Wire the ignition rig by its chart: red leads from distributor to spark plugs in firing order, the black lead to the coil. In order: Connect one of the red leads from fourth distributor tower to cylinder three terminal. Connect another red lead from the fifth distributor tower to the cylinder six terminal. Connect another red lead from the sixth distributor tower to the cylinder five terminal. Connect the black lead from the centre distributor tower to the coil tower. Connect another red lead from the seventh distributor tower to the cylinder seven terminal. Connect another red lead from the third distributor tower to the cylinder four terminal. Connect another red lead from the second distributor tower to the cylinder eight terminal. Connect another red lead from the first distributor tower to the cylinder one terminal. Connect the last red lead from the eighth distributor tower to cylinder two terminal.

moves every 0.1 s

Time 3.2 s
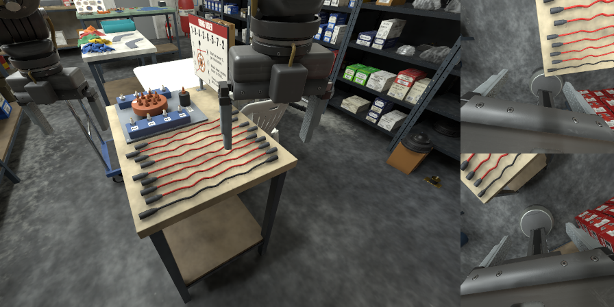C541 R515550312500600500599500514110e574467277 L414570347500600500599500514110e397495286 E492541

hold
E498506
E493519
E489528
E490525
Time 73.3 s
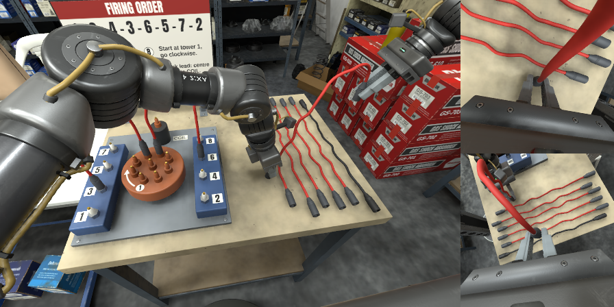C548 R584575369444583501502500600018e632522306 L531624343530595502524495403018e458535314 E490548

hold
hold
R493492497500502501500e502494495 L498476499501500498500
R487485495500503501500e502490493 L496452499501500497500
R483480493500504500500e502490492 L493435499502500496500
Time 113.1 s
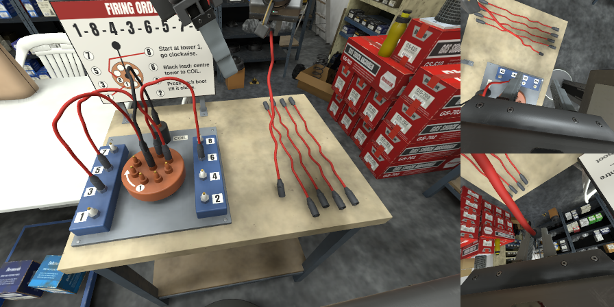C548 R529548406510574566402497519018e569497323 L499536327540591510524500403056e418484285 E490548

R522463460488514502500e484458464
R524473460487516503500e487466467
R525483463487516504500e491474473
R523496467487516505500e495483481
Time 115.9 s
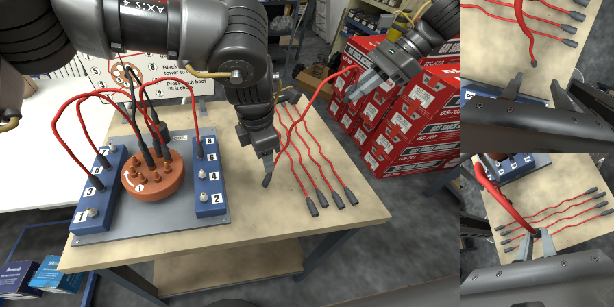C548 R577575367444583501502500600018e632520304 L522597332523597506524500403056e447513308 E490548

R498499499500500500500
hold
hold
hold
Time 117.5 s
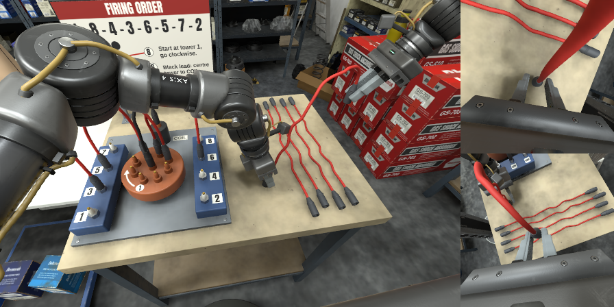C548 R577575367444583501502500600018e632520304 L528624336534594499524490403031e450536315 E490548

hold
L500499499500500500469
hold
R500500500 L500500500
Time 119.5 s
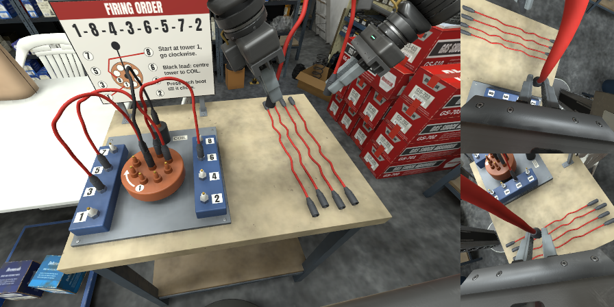C548 R554563360445583506513501599018e630517305 L520550336545589507524495403018e433494297 E490548

R443479481500506500500e485485508 L473459504502500497500
R443484480500505500500 L464469506502500497500
R442488479500504500500 L457477508
R444494479499503500500 L450487511501499499500
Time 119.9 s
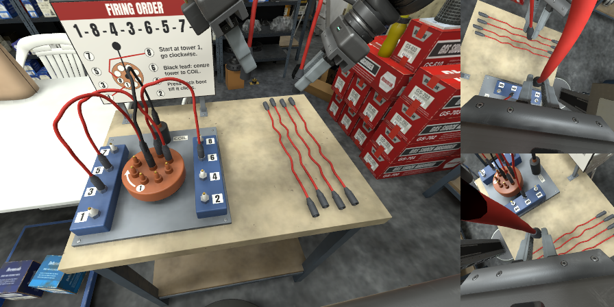C548 R535559353446584510519501598018e624513308 L507541338548587508523496403018e424491294 E490548

R446497479499502500500e472486515 L445493513501500498500e458500488
R449498480500502500500 L440498513501500498500
R452498481500502500500 L439499512501500499500
R454499481 L439500512501500499500
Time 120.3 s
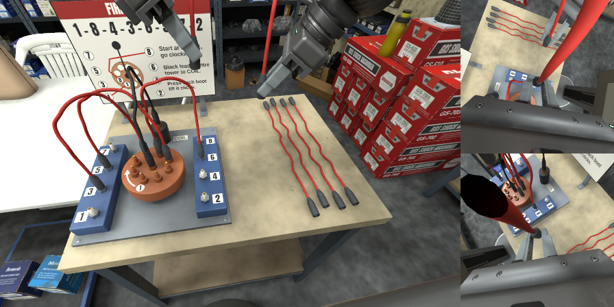C548 R515558345447584511522501598018e613507314 L483539343550586510524498403018e407492289 E490548

R456500482500501501500 L440500513501500499500
R456500483500501501500e465486511 L440500514501500499500
R455500482500502500500 L439500514501499499500
R455499481 L439500513501499499500
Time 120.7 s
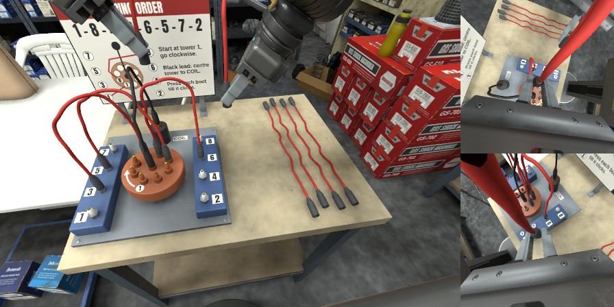C548 R497558337447584512524501597018e598502319 L459539348552585511524498403018e394494283 E490548

R455499481500501500500 L439500512501500499500e482500486
R455500482500501500500 L439499513501500499500e487498487
R455500482500502500500 L440500514501500499500e491498490
R453501481 L441502513501500499500
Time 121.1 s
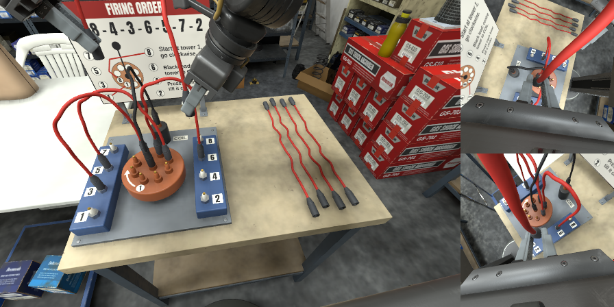C548 R479558330447584513526501597018e581497322 L435539353554583512524499403018e388494279 E490548

R450503480500502501500 L441507513501500499500
R453511481e450497501 L448521511
R459519484500501500500 L457536510501499500500
R474522490 L473550507
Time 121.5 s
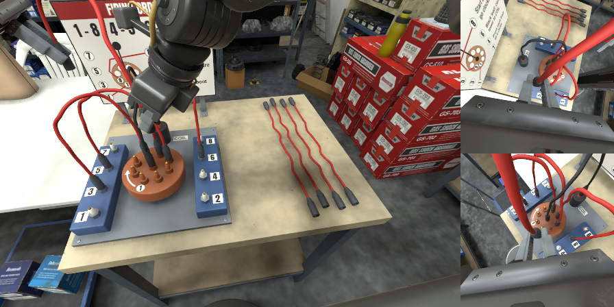C548 R462563323448584514527501596018e561496322 L416549357555583514524500403018e384498279 E490548

R487521495 L487558504
R498515499 L497561501
R501512501 L501561500500500500500
R502525506 L501559500e481533503
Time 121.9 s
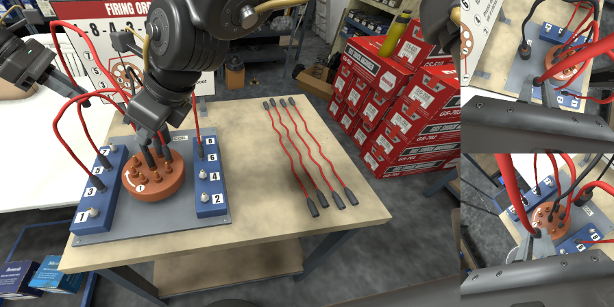C548 R460570323447584514527501596018e556499324 L414573358554583513524500403018e374512281 E490548

R501542512 L500556500e486529503
R501550522 L499551500
R501545529e500533518 L500544500
R502539524e500528514 L501538500
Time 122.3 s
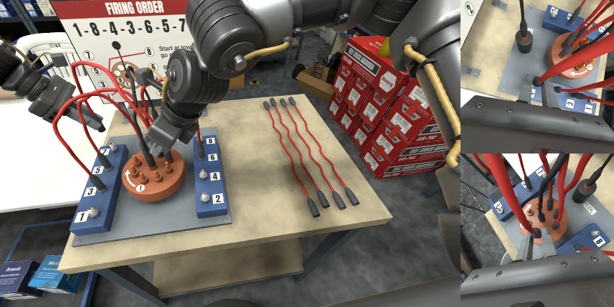C548 R460588332448584513527502596018e556511331 L414593358555583513524500403018e370522282 E490548

R501535513 L501535499
R500522504 L500523499
R500509501
R501500500500501500500 L500500500
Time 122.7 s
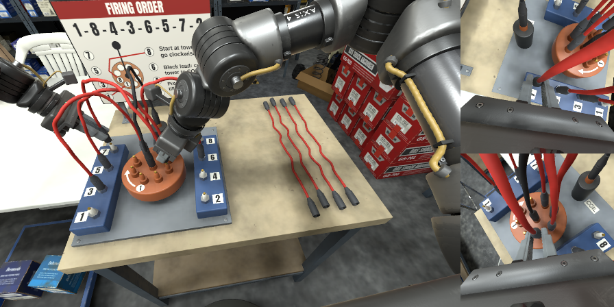C548 R460596334448584514527501596018e555518334 L414601358555583513524500403018e369528284 E490548

R501499499
hold
hold
hold
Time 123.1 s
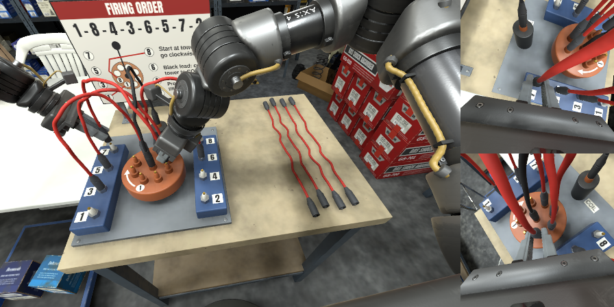C548 R460595334448584514528502596018e555518334 L414600358555583513524500403018e368528284 E490548

R500501500 L500502500
R501504500 L501504500
R501509500 L501509500
R500513500 L501513501
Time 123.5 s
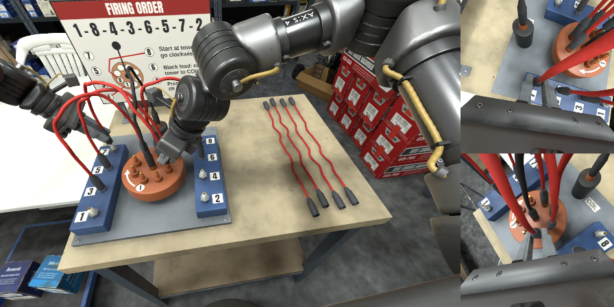C548 R460598334448584514528502596018e554519335 L414603358555583514524500403018e368529284 E490548

R500516500 L500516500
R500518500 L500517500
R500519500 L500519500
R500519500 L500521500
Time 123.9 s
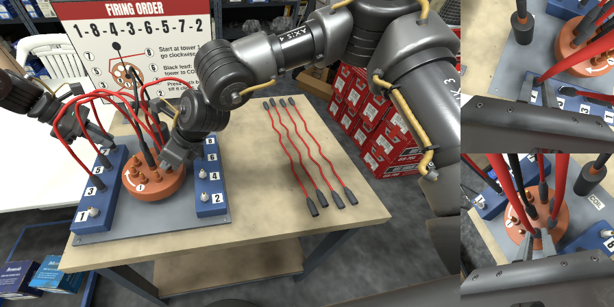C548 R460603335447583515528501596018e553524337 L414608359555582514524501403018e368533286 E490548

R500516500 L500518500
R500513500
L499513500498500500500
hold
hold
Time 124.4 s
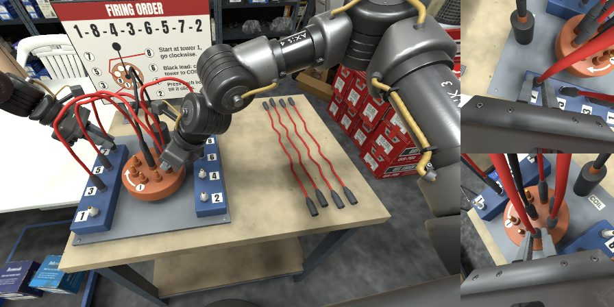C547 R460604335445582515529501596018e554526338 L413609359555582515524501403018e367534286 E490548

R500507500e495496498 L500507500
R500501500498499497510 L500501500498500501510
R500500500499499497507 L500500500499500501507
hold
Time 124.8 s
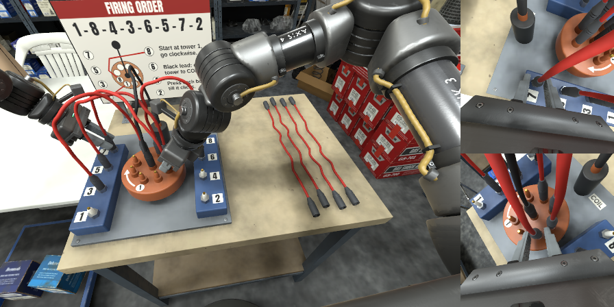C548 R460603334447584514528501596028e554523336 L414609358555583514524500403025e368533285 E490548

L500498500500500500500
R503495498 L499495499
R512479496 L491485497
R522461492499500500500 L482472496
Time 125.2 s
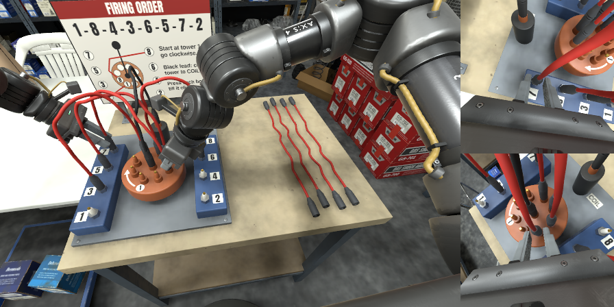C548 R463599333448584514528501596025e555521335 L412605357555583514524500403025e368532284 E490548

R520449481e523460485 L480460495
R512446472e513457480 L485456495
R503444474e506457477 L493455497e505472492
R500443483e507461477 L496456499e508472494
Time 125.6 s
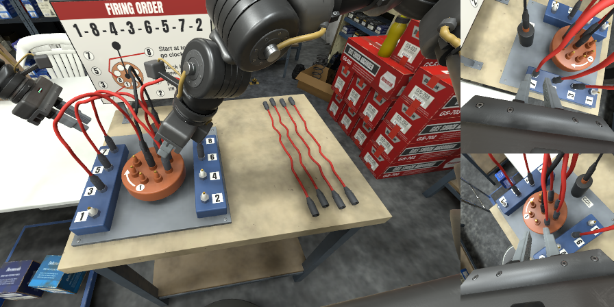C548 R467577325447584514528501596025e562505329 L406588356555583514524501403025e367523280 E490548

R499440492e509464476 L500454501
R500439497e510468476 L501455500
R500437500e509470476 L501454500
R501439502501499500505e508472477 L500454499
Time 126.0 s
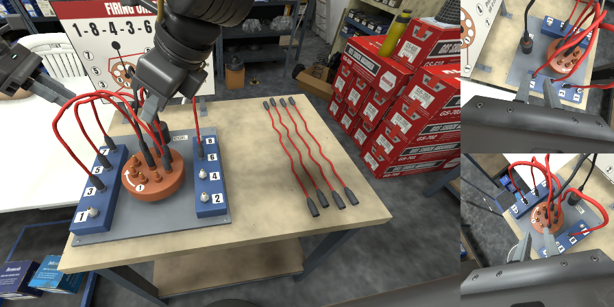C548 R467553323448584514528502596025e566492319 L406570356555583514524500403025e372512278 E490548

R506448509503496497500e506476478 L500454500
R512462518506493494500 L500455500
R518485527508489490500 L501455501
R522505533510487489500 L502454501500500500531
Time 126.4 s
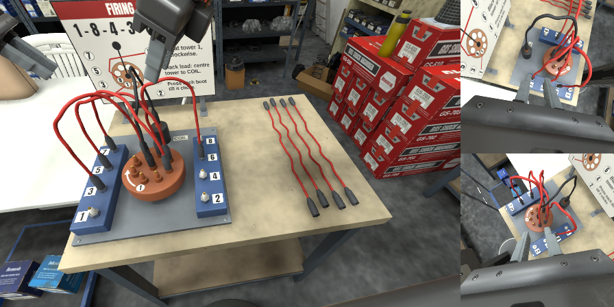C548 R472541331454588515516491598030e568484312 L406552356555583514524500403025e379502278 E490548

R523517535511486488500 L507456499
R524519535511486488500 L513459496
R524519534511486488500 L524469492499500502500
R524519534511487488500 L533480488
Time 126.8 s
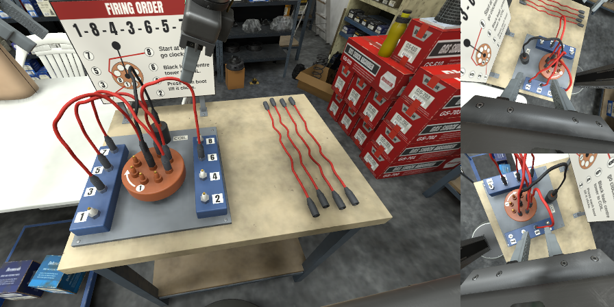C548 R482548344465591521495476597030e567485312 L413537354553583514524500403056e388493277 E490548

R523519534512487488500e495498499 L541491486499501502500
R523519535512486487500e494498499 L542497485499500502500
R522518535512486487500e495500500 L543500484499500503500
R523519534511486488500e496504503 L542501485
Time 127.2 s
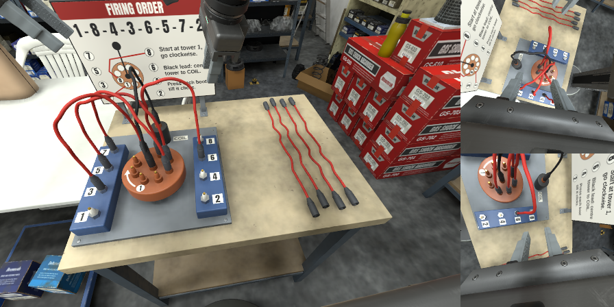C548 R491556358476593529472464589030e566485312 L430536348551585513524500403056e387491274 E490548

R524520534511486488500 L544500485500501502500
R524521534511486488500 L545500485500500502500
R523522534511486488500 L545499485499500503500e507496502
R523522534511486488500 L543500485499500502500e510495504
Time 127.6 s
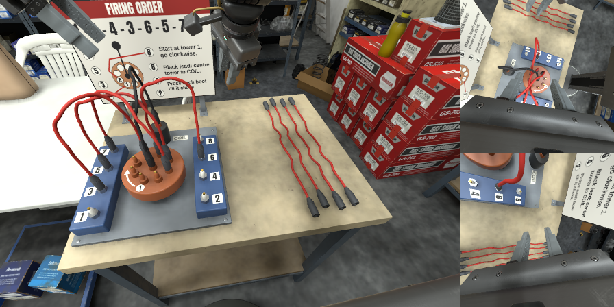C548 R500564372484591539449459576030e565487315 L447536343548587512524500403056e387491275 E490548

R524523533511486487500 L544500485499501502500
R524525532511486488500e504516515 L543500485499500502500
R523526532512486488500e508521518 L544500485499500502500
R524527532512486488500e512526521 L544500485499500502500
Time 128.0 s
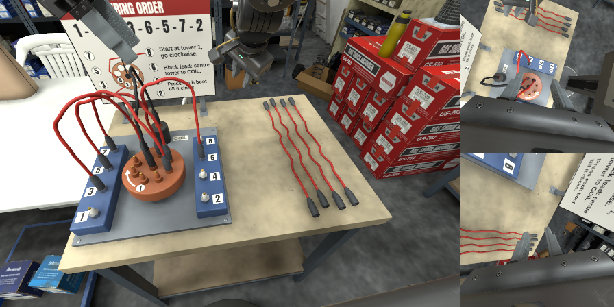C548 R509574385490586550429459557030e566493320 L464536337545589511524500403056e393489278 E490548

R523527531511486488500e511526519 L544501485499501502500
R523527531511487488500e514529520 L543500485500500502500
R522528531511486488500e517534520 L543500485500500502500
R522528531511486488500e521538520 L544499484499500502500
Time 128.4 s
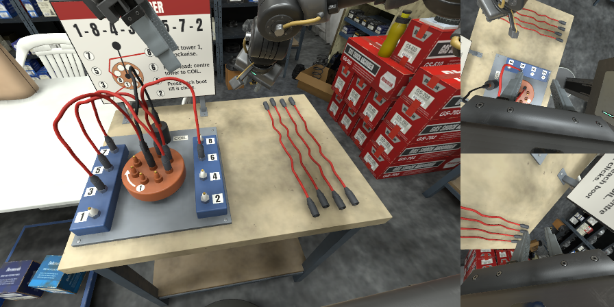C548 R518585397494579561414465537030e572504328 L481536331542590511524500403056e402487281 E490548

R523527530511486488500e521535516 L544500485499501502500
R523527530512486488500e519531513 L541500486500500502500
R522527530512486488500e520533511 L526500490500500502500
R522527530511486488500e521535510 L510499495
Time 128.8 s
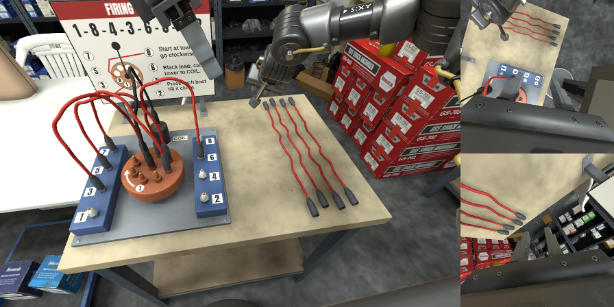C548 R526595409493570571404476515030e579518334 L494536326539591510524501403056e413484284 E490548

R521527531511486488500e524537508
R520527531511486488500e526540506
R521528530511486488500e526541504
R521528530511486489500e522539503
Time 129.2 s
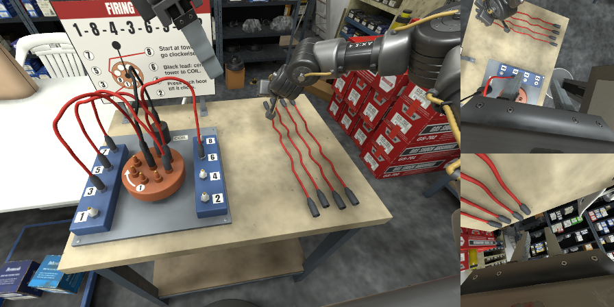C548 R535607421491561579400492494030e588533336 L494536326539591510524500403056e414484283 E490548

R515526528509489491500e513535502
R508524525506492494500
R501515515
hold
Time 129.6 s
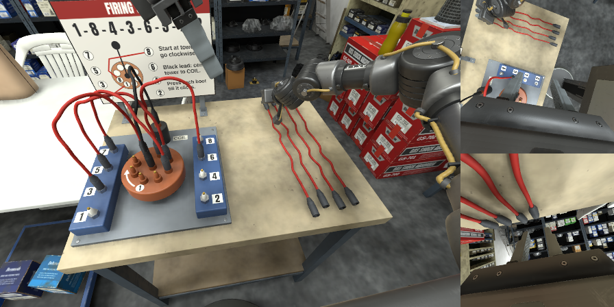C548 R538615430487557582401500484030e591544337 L494536326539591510524500403056e414484283 E490548

hold
hold
hold
hold
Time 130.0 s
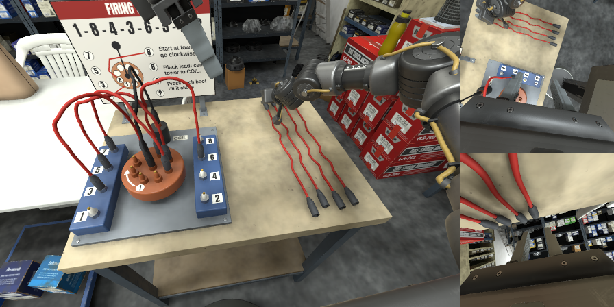C548 R538614430487556582401500484030e591544338 L494536326539591510524500403056e413484283 E490548

hold
R498500500 L500500501
hold
hold
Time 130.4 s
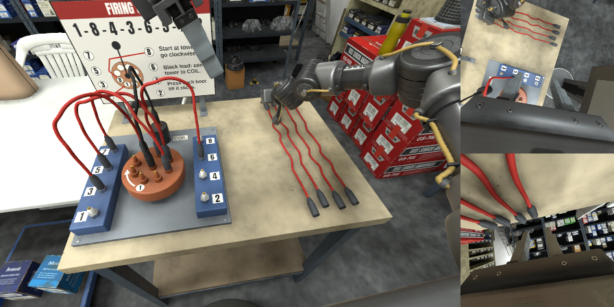C548 R538614430487556582401500484030e590544338 L494536327539591510524500403056e414484284 E490548

hold
R499514507501501500497
R499526512501502500500
R499531510
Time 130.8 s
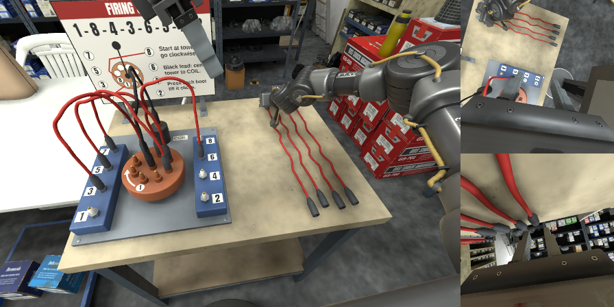C548 R537622433489556582401500486027e587551339 L494536327539591510524500403056e414484283 E490548

R500523505
R500515500e500516500 Le500500501
R501508499e504513499
R501503499500501500500
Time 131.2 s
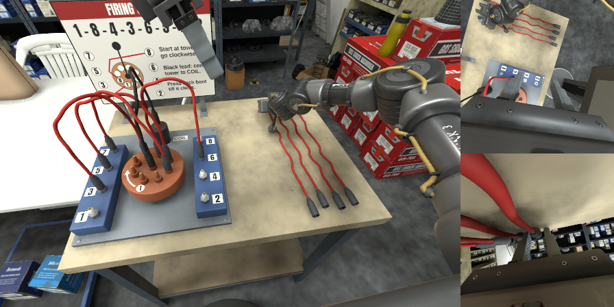C548 R537627433489556582401500486027e587556339 L494536327539591510524501403056e414485284 E490548

R500501500
hold
R500500500500500500473
hold
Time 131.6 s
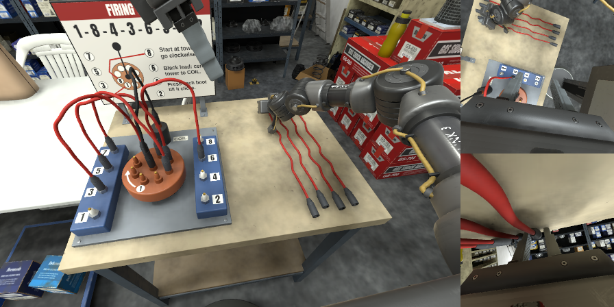C548 R537627433489556582401500487025e587556339 L494537327539591510524500403056e414485284 E490548

hold
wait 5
R500499499
hold
hold
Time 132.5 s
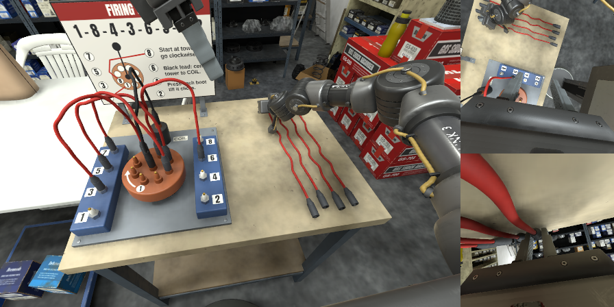C548 R537627433489556582401500487018e587556339 L494536327539591510524500403056e414485284 E490548

hold
R501477495499501500500
R501454490498502500500
R501437486498504501500
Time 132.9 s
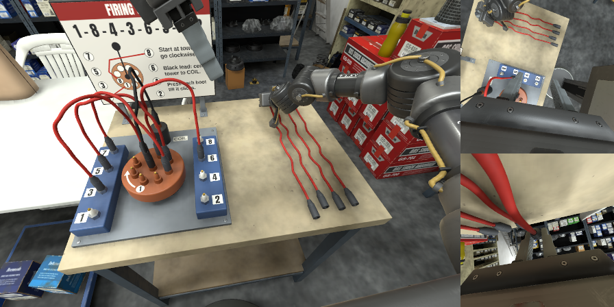C548 R538617431490557582401500488018e589551338 L494537327539591510524500403056e413485284 E490548

R501438483497504500500
R500439481496505500500e503458493
R500441480495505501500e500457492
R499442478495506501500
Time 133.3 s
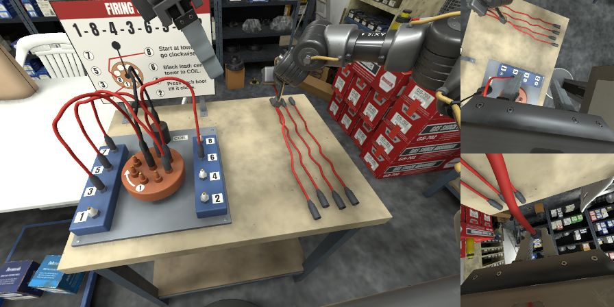C548 R538592423495561579400498495018e592534336 L494536327539591510524500403056e414484284 E490548

R499442475494507501500
R498442473494507500500
R498443473494508500500
R498444472494508500500e484454485
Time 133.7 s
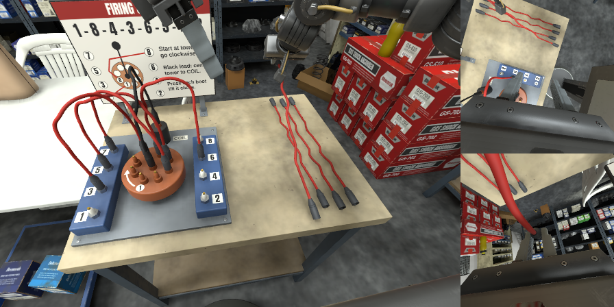C548 R537570413502566575400498504018e589519332 L494536327539591510524500403056e414484284 E490548

R499444472493508501500e480445478
R500444471492509501500e476439472
R502444469491511501500e471441468
R503447468489514501500e466445465
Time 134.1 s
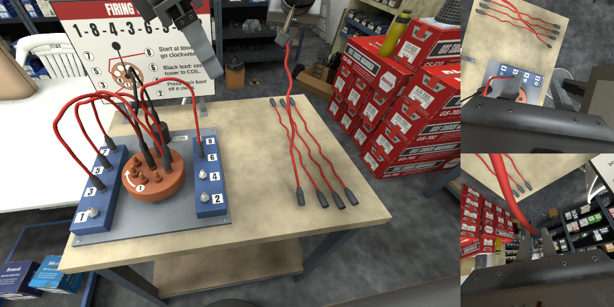C548 R538549402510574567402497517018e581498322 L494536327539591510524500403056e414484284 E490548

R505452467487516502500e462452464
R506464469487517503500e463463469
R508476471487517503500e468474475
R510491473487516504500e475484483
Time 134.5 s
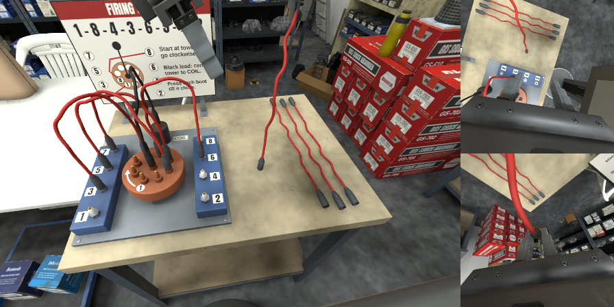C548 R541536390520584550408498540018e568482310 L494536327539591510524500403056e414484284 E490548

R510503474487516506500e485492490
R511514474487516507500e495496495
R511521475487516508500e503500501
R511525476488516508500e511503504
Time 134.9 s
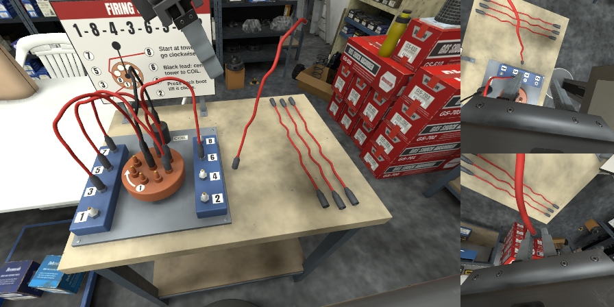C548 R545541380520593530419498559018e565480307 L494536327539591510524500403056e414484284 E490548

R512526478488516509500e515504504
R513524482489516511500e522505505
R514523485491515512500
R515521489492515514500
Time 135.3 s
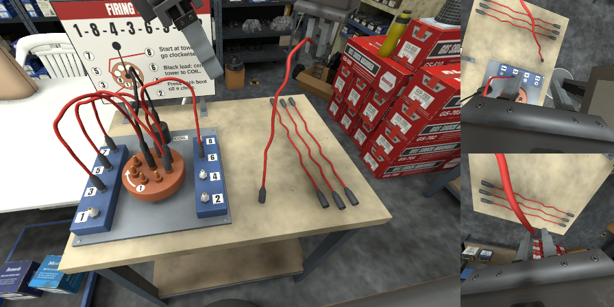C548 R550551373511598514434497575018e574482309 L494536327539591510524500403056e414484284 E490548

R516519493493514515500 L502503500
R517518495494514515500 L509521501499500501500
R517518494494514515500 L516541503499500503500
R516518495494514515500 L521553505499500505500e520518524
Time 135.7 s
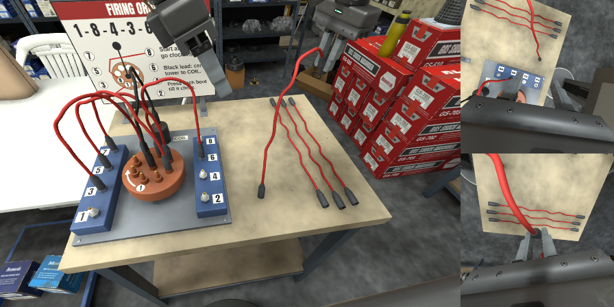C548 R556558370492600505451492587018e591489312 L499546327537592509524500403056e416488288 E490548

R516517496493514515500 L522554505499500505500e524518522
R517517495493514515500 L522554504499500505500
R516516494494514515500 L520554504499500504500
R515516495494514515500 L520553504499500504500
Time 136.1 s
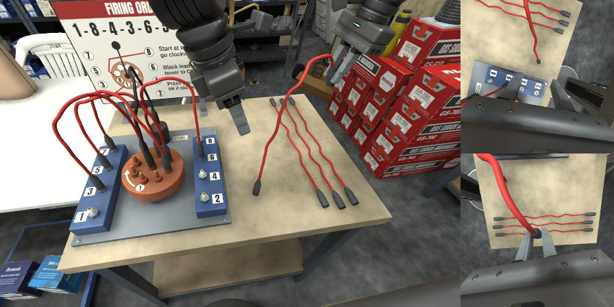C548 R563565369473596500471492595018e607499311 L507568329531595508524500403056e426495297 E490548

R515517495494515515500 L521554504499500504500
R516516496494514515500 L522553504499500505500e533524518
R517516496494514515500 L520553504499500505500e533525516
R517515496494514516500 L516548503e527524513
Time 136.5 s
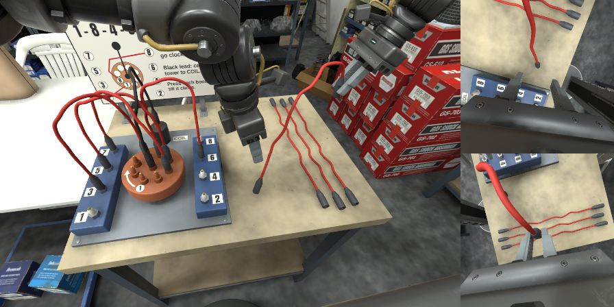C548 R569572367454589499491496600018e623511308 L515589331525597506523500403056e438506305 E490548

R515515496494514514500 L510539502500500502500e517523511
R509509497496509509500 L504523501
L501509500
R499499499500500501500
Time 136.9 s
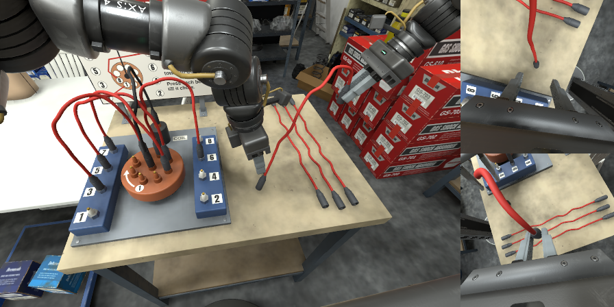C548 R572575366444583501502500600018e632520304 L517597331523597506524500403056e443512308 E490548

hold
hold
hold
hold
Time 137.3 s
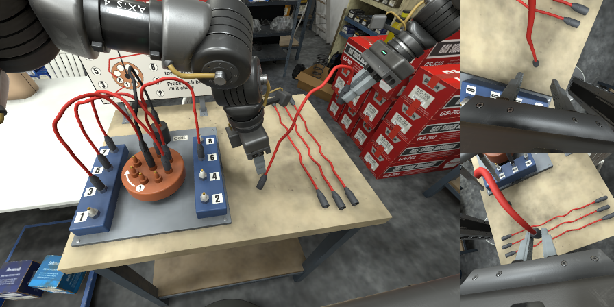C548 R572575366444583501502500600018e632520304 L517597331524597506524500403056e443512308 E490548

hold
R499500500 L500499499
hold
hold
